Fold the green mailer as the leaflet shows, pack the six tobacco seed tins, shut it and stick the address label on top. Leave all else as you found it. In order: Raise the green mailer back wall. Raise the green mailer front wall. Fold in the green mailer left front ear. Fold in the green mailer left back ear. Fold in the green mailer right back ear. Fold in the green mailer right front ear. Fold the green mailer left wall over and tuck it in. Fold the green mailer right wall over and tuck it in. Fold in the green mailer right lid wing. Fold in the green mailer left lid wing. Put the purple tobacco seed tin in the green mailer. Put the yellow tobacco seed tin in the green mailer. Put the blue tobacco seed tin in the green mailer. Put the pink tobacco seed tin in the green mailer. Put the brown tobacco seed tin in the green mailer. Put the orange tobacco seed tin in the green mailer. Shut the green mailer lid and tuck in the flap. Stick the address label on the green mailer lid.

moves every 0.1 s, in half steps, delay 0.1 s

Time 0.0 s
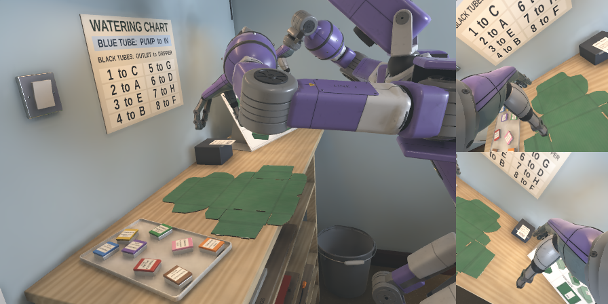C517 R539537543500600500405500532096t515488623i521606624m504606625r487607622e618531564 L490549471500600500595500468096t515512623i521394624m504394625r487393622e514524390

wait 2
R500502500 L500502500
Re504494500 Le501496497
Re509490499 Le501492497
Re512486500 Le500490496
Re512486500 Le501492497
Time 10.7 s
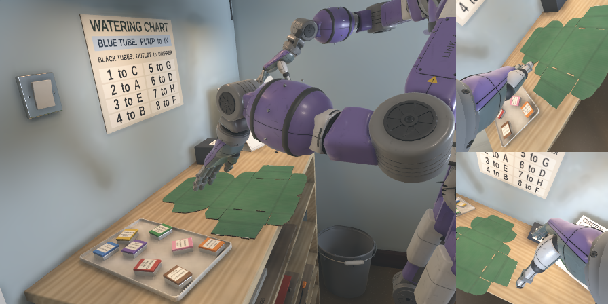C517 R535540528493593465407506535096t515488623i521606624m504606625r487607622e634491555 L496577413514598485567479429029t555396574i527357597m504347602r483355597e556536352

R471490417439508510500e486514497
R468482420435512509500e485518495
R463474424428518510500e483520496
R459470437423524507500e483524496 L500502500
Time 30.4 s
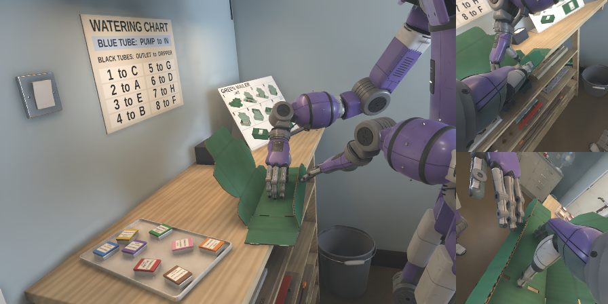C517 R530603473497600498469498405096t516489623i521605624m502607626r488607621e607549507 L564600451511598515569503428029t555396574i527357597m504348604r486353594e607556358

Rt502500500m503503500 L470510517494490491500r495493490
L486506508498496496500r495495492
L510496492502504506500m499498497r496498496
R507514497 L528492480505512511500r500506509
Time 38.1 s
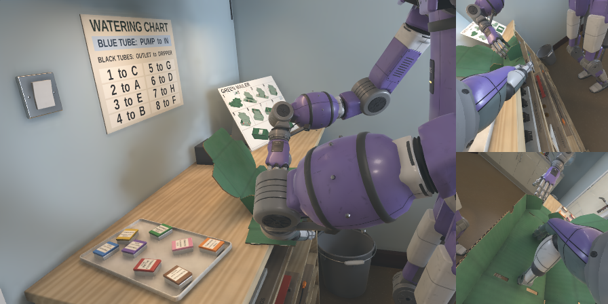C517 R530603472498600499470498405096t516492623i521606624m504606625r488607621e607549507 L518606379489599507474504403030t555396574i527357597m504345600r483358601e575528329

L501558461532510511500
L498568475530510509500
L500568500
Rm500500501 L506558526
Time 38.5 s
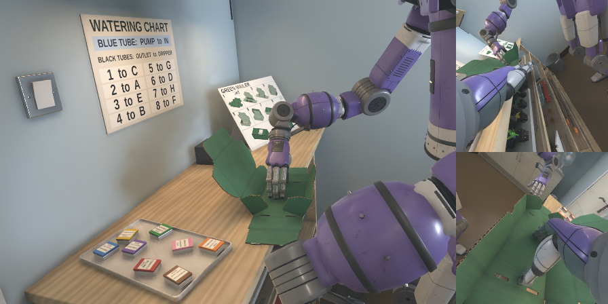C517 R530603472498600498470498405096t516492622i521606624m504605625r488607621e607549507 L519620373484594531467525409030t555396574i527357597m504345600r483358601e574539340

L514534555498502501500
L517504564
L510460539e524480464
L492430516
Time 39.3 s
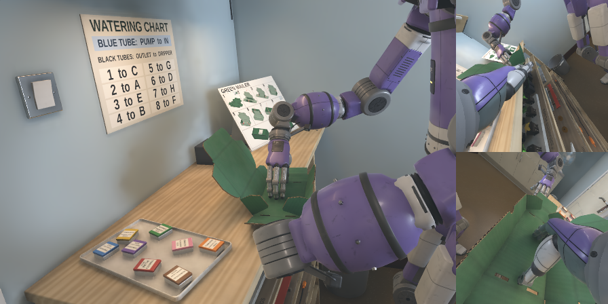C517 R530603472498600498470498405096t516492623i521606624m505606625r488607621e607549507 L510606389484594530466523409030t555396574i527357597m505347603r483358601e570535338

L494430539488492486500m499499498
L518438538481488480500m498499498r500501500
L530444548476486479500r500497496
L532446558475484482500m498498497
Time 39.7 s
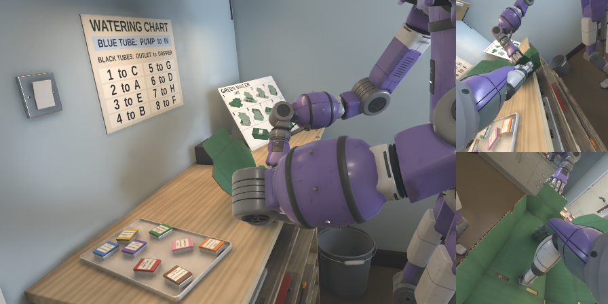C517 R530603472498600498470498405096t516492623i521606624m504606625r488607621e607549507 L512593397494599516475514404029t555396574i527357597m504348604r483360603e568529334

L535452570479482485500e481476495
L532458567485484491500
Rm499501500 L519444553493490494500m500499499
R506506510 L506438536r500501500
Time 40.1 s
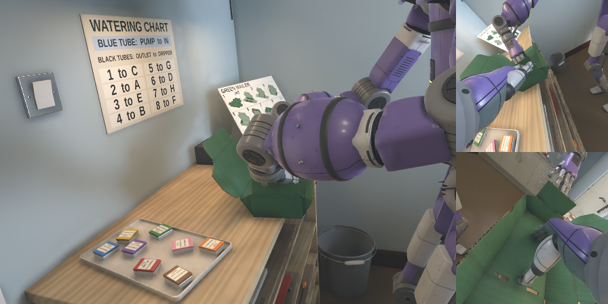C517 R530603472498600498470498405096t516492623i521606624m504606625r488607621e607549507 L519582410500600503486503401029t555396574i527357597m503348602r483358601e564525334

R512480536 L498460516m501500500r499497496
R517458564t500499501m500499501 L498488512m501499499
R523456588t499496500m501499500 L501496530500496500500m501499500
R530474605t499496500 L502496553500490500500
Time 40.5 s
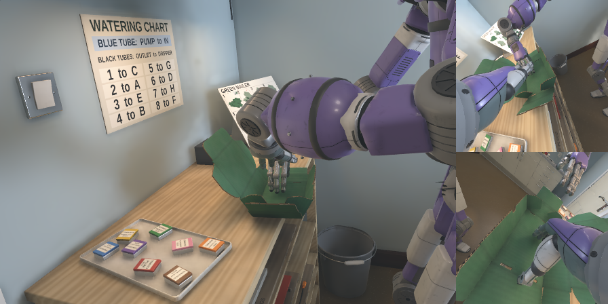C517 R533597482499600500470500405096t516491623i521606624m503607626r488607621e611547515 L519577414500600503487503401029t555396574i527357597m504347602r482358602e561525335

R529486609 L501498562498488501500r500497496
R528490612 L501500562497488499500r500501500
R524492611 L501500562497490499500r500497496
R521496610502500499500 L503500561500490500500m500500499
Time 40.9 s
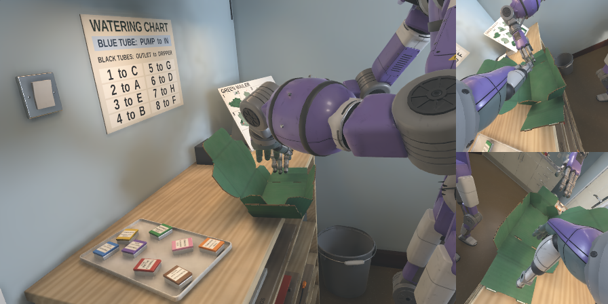C517 R539594505499600500469500405096t515488623i521606624m504607625r488607621e616542525 L519576426500600502496502400030t555396574i527357597m504346602r483360603e558530344

R511496608508496499500 L504502563498488501500
R496496597516492498500 L506504562498488501500m500501500
R474494586524488497500 L506506562498488501500m500500501
R455492570531482496500 L506506552500490500500
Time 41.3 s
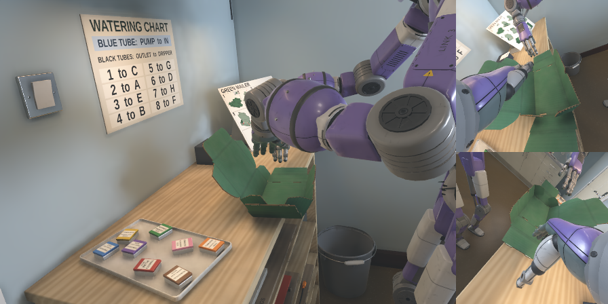C517 R540592527500600508473507404096t515488623i521606624m504607625r488607621e611535530 L520576440500600500504500400029t555396574i527357597m504347602r483358601e555536353

R433488553535480496500 L504504531
R420484532538482498500 Lm500499499
R412480508538482498500 Lm500498498
R419478496533484497500
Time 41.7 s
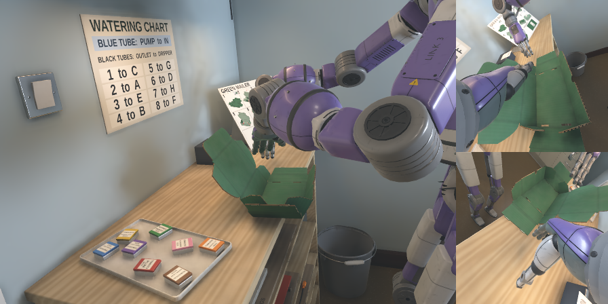C517 R526589538499595532487531406096t515488623i521606624m504607625r488607621e591524525 L521577445500600500507500400030t555396574i527357597m504346602r483358601e555537357

R450486494519490499500
hold
L503500501
hold
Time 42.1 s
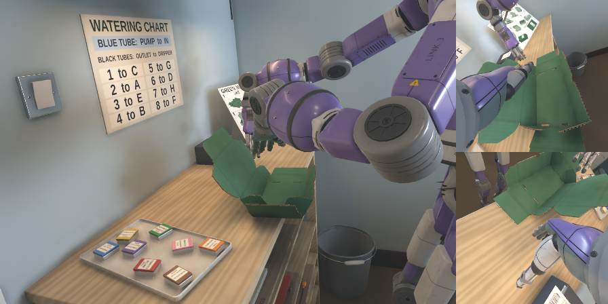C517 R517587538498591542493542410096t515488623i521606624m504607625r488607621e584520520 L521577445500600500507500400030t555396574i527357597m504346601r483358601e555537356

R499500498502500499500 Lt501501500m500500499
Lt514512507i499506507m500504503r500501500
Lt523538524i498514514m501517513r501531518
Lt510568541i497530523m502532518r504579511
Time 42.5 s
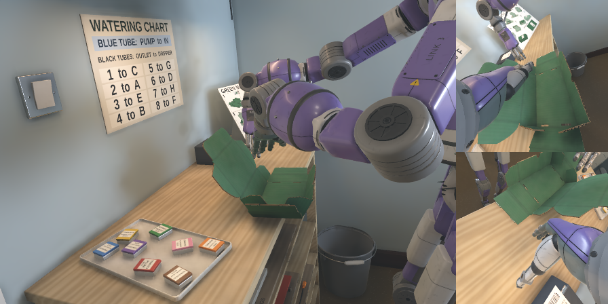C517 R517587538498590543493543410096t515488623i521606624m504607625r488607621e584520520 L521577445500600501507501400032t563402578i527360601m504350606r483360604e555537356

Lt471588544i498530520m502536516r507596472
R500502500 Lt441581527m501529508r506565445
Lt452547510i499511505m500516503
Lt475525498
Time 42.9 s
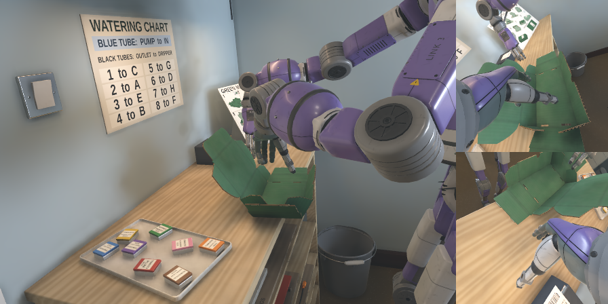C517 R517587538498590543493543410096t515488623i521606624m504607625r488607621e584520520 L521577445500600500507500400092t534497626i524391623m506390625r490460575e555537356

Lt493510498
Rt501500500i500501500 Lt493506498
Rt518510503i501508497m500504500r500501500
Rt549540496i502516492m500514497r499509497
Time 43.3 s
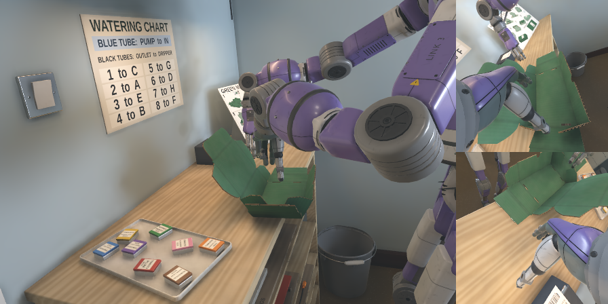C517 R517587538498590543493543410096t516488623i521607624m504607625r488607621e584520520 L521577445500600500507500400096t518512623i524394624m506394625r490459566e555537356

Rt559570478i504529480m500533488r498517493
Rt536589459i505527479m500533485r496524487
Rt494581455m500528482r496525483
Ri502508493m500515488
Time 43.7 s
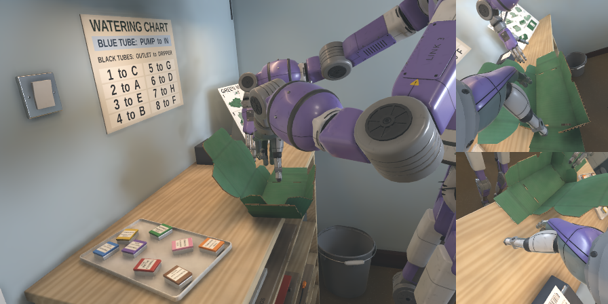C517 R517587538498590543493543410045t578582586i526639602m504644610r484633609e584520520 L521577445500600500507500400096t515512623i524394624m506394625r490459566e555537356

Rt484519489i501505495m500509492r499510491
Rt490506498i500503497r499506494
Ri500503496
R498504496t496502499i500502498 L503508514
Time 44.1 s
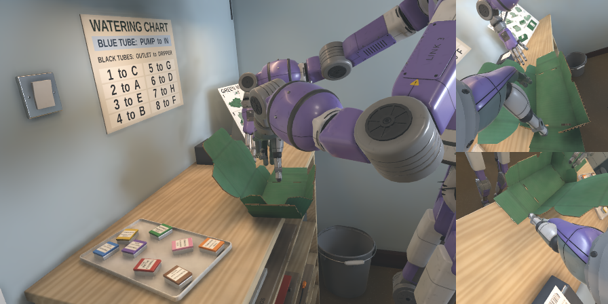C517 R517587538498590543493543410031t558602575i527642599m504653602r483644599e584520520 L521577445500600500507500400096t515512623i524394624m506394625r490459566e555537356

R495510489i500502498 L512524540500502500500
R492518481i500502498 L517546552500504500500
R492520480 L512570534500504500500
R492520480 L505586511500504500500
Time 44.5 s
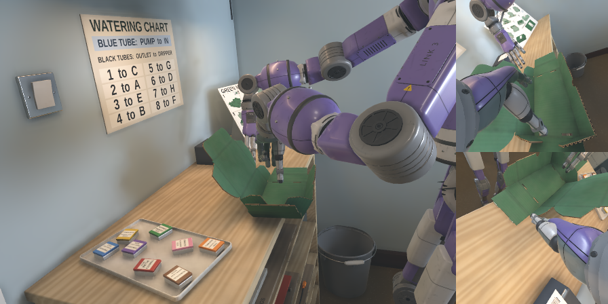C517 R516590535498590543493543410030t556604574i527645596m504654602r482645598e583521518 L523584453500600500505500400096t515512623i523394624m506394625r490459566e556542363

R491518478 L503592501500504500500
R491518478i500499501 L503582501501504502500
R490518480 L501558502501502502500
R507518480497498499500i500499501 L502538499
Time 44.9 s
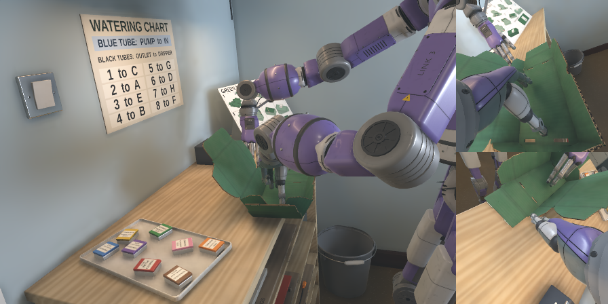C517 R514593531498590543493543410030t556604574i527644596m504654602r482645598e580521514 L524601454500600500503500400096t515512623i523394624m506394625r490459566e559546367

R540514475494494496500
R570512471493490492500
R580506463492490490500 Lm500499502
R574500453494492490500
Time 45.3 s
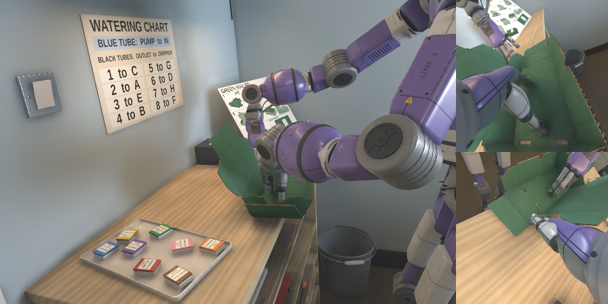C517 R524596525500592540499540408030t556604574i526643597m504654602r482645598e593531520 L524603454499600502503502400096t515513623i523394624m506394624r490459566e560546366

R542500440
R507500432 Lt500499500
R482500430m501501498 Lm499498501
R475498450
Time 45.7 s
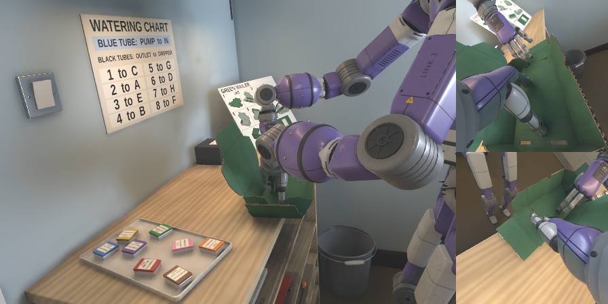C517 R531596512502592538502538408030t556604574i527644597m504653602r483643600e597536518 L524603454499600503503503400096t515513623i523394624m507395625r490459566e560546366

R497496503r499502497
R524498553500504500500r499502498 Lm499498501
R543498575500518500500r499501498 Lt501499500
R555498571500532500500r499500500
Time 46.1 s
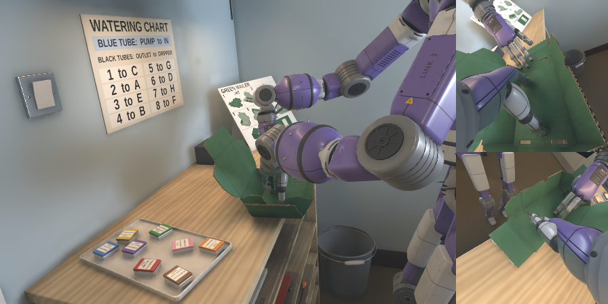C517 R533596515503592538500538407030t556604574i527644597m504653602r483646596e601536522 L524603454499600503503503400096t515512623i523394624m506394625r490459566e560546366

R561500555499538498500r500499501e570504545
R564500536498536496500 Lm499497501
R570500523498536496500 Lt501497500
R577502514498538496500 Lt501495501
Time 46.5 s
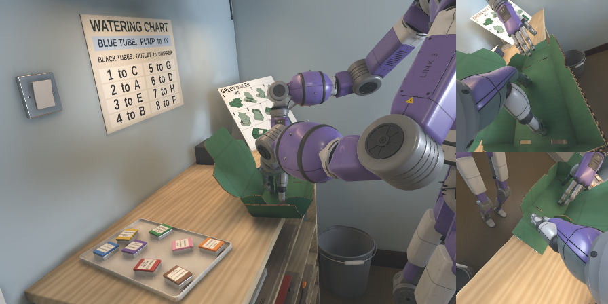C517 R546595525514593535477538410030t556604574i527644597m504653602r482645597e617537530 L524603454499600503502503400096t515512622i523394624m506394625r490459566e560546366

R580500504498538496500 Lt501496501
R576500497498536496500
R576500491498536496500
R578500484498536496500
